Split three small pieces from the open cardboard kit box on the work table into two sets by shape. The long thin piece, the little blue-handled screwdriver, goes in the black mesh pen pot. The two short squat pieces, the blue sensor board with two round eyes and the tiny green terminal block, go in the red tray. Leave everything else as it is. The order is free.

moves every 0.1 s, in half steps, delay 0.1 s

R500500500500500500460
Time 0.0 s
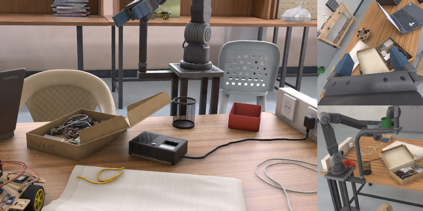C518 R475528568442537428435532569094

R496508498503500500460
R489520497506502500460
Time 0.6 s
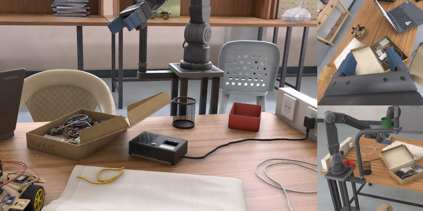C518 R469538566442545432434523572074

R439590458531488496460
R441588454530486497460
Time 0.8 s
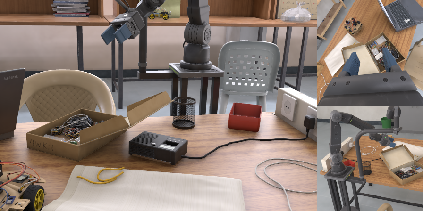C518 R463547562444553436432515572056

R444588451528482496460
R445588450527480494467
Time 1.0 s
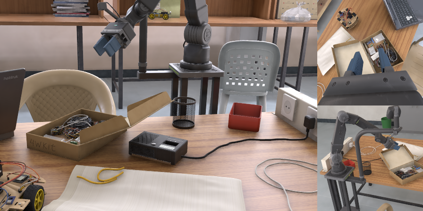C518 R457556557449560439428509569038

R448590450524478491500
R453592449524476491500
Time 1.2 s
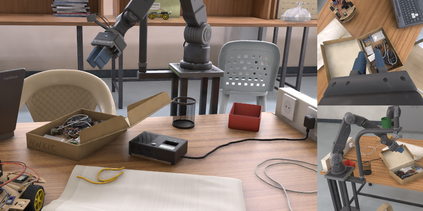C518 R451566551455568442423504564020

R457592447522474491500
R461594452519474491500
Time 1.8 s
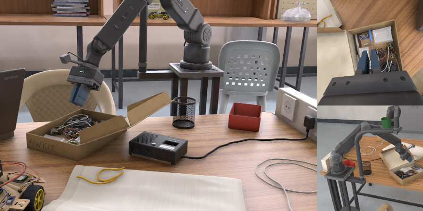C518 R440594538474581448411501545008

R492532486
R496524490
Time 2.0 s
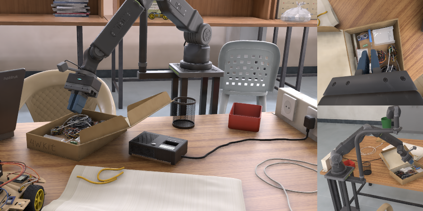C518 R439599536475582448410500544008

R497516494
R497508497
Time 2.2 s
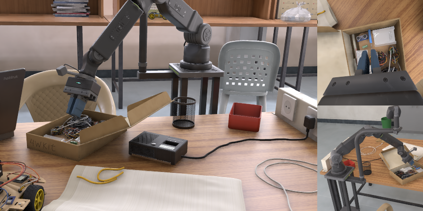C518 R438601535475582448410500544008

R499504499
hold
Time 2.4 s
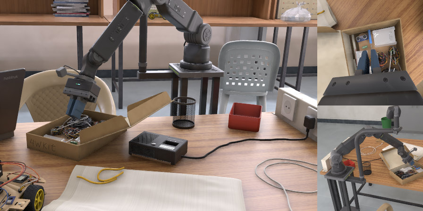C518 R438601535475582448410500544008

hold
R500500500
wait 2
R497506494
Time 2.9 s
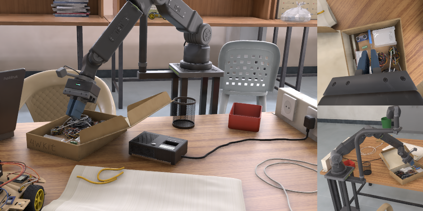C518 R438601535475582448410500544008

R493512490
R491522481
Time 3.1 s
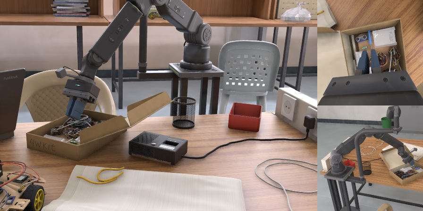C518 R438602534475582448410500544008

R485530475500498500500
R487540474
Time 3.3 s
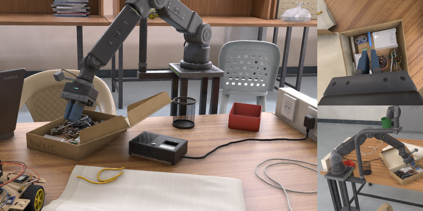C518 R436606531475582448410500543008

R488544478
R492542483
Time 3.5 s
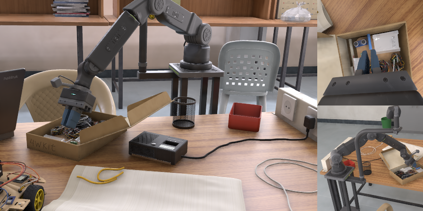C518 R435609529476582448410500543008

R495536488
R496528493
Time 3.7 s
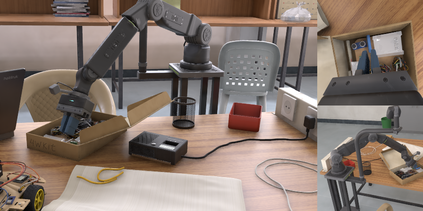C518 R434613528476582448410500543008

R499522496
R500514497
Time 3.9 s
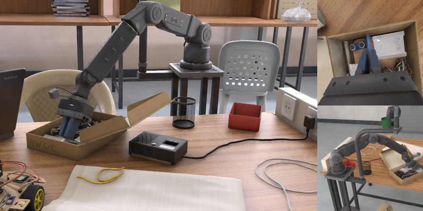C518 R434617527475582448410500543008

R500508497
hold
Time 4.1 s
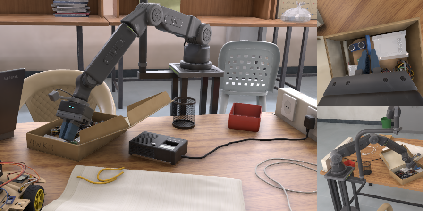C518 R434617527475582448410500543008

hold
hold
R499500501500500500492
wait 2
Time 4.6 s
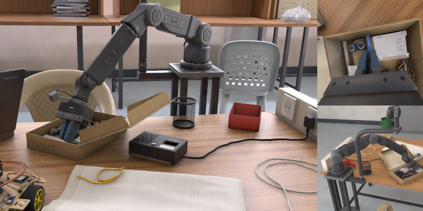C518 R434618527475582448410500543008

hold
hold
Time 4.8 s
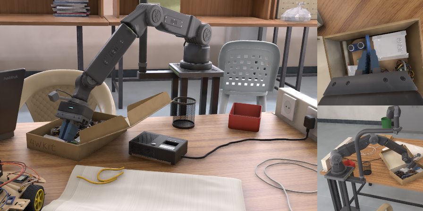C518 R434618527475582448410500543003

hold
hold
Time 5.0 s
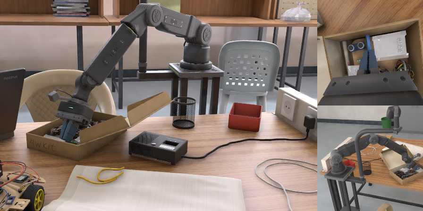C518 R434618527475582448410500543002

hold
R500494500
R501484499
R501464499500498500500
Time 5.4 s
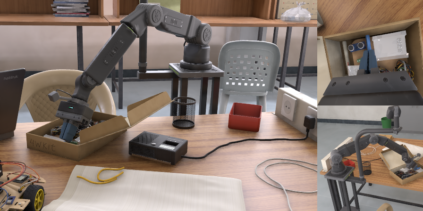C518 R434617527475582448410500543002

R504444502503496500500
R511424509506494497500
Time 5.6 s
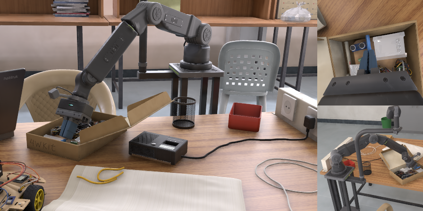C518 R434614527476582448410500543002

R525412518510490496500
R541410530514486495500
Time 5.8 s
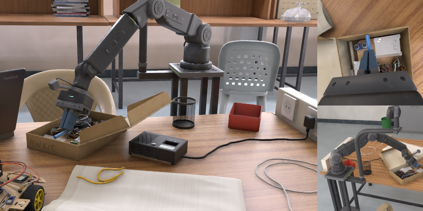C518 R435607528477583449409500541002

R558418539519480497500
R571430551521478497500
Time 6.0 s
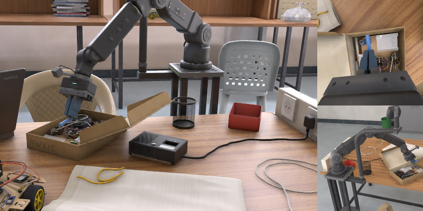C518 R441595532482586453406499535002

R580440557524478497500
R587448562527476497500
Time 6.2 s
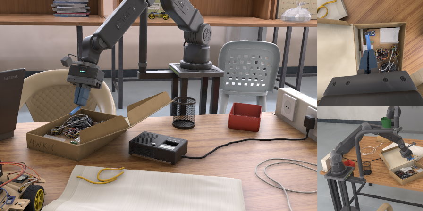C518 R446589536485589457404498529002

R591454563527476497500
R592460565527474497500
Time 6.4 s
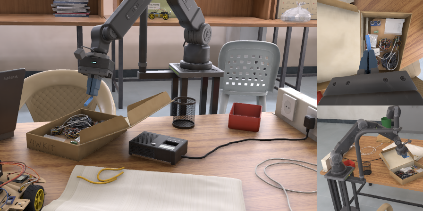C518 R455584542489593464402496520002

R595466565527474497500
R596470563527472500500
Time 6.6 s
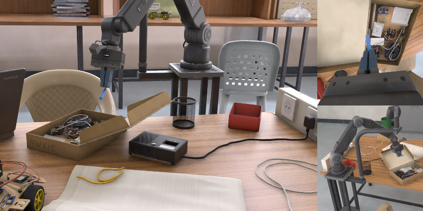C518 R464579549493596472401496511002

R599474564527470500500
R599478564527466503500
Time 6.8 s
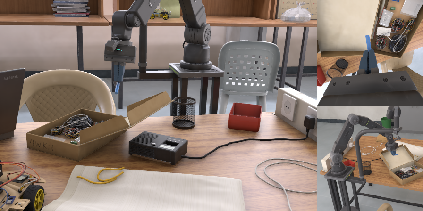C518 R474576555495598480400495501002

R599482561527464503500
R601486559527462505500
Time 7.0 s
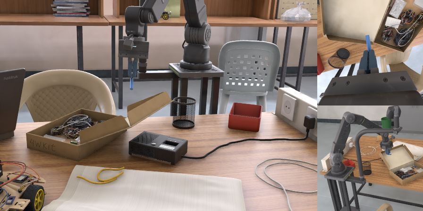C518 R485573562496599489401495489002

R602490558527458505500
R602498555525454507500
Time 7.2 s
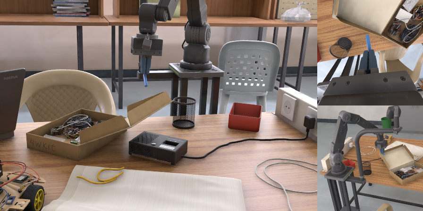C518 R495572568495600498403494475002

R601508551525452507500
R597520546524450508500
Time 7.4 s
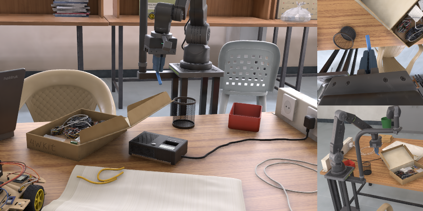C518 R506571574492599506409495459002

R587530542520452506500
R569538531511462503500
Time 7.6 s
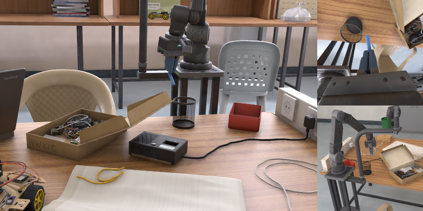C518 R516573579487598513418496443002

R552542521507472499500
R532538511503484497500
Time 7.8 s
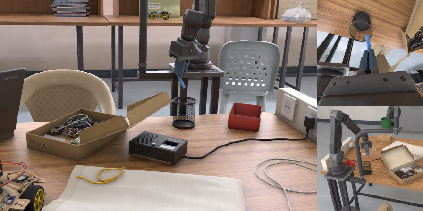C518 R523576583483597515427498432002

R517530506500492497500
R507520502
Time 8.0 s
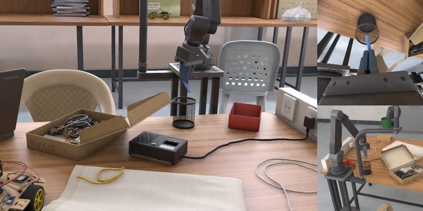C518 R527581584482597515432499427002

R503512500
hold
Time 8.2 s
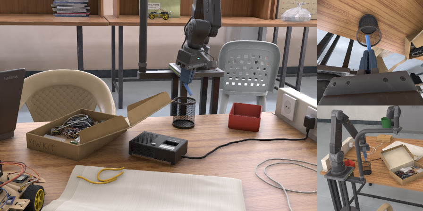C518 R528583584483597515433500426002

hold
hold
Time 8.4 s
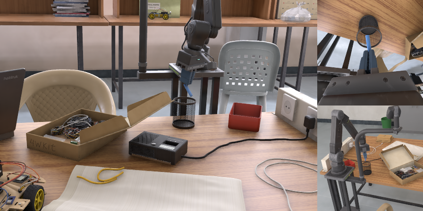C518 R528584584483597515433499426002

R500506500
R500514500
R499528501
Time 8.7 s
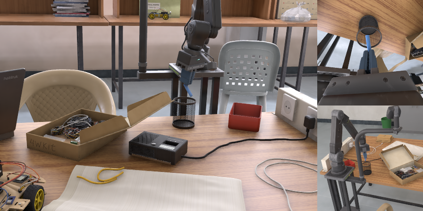C518 R528584584483597515433499426002

R499538499
R499548499
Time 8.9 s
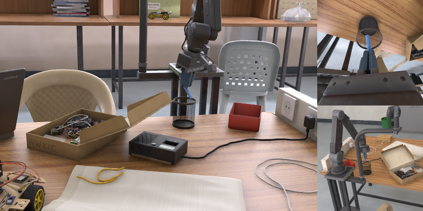C518 R528588584483597515433500426002

R500554500
R501556501
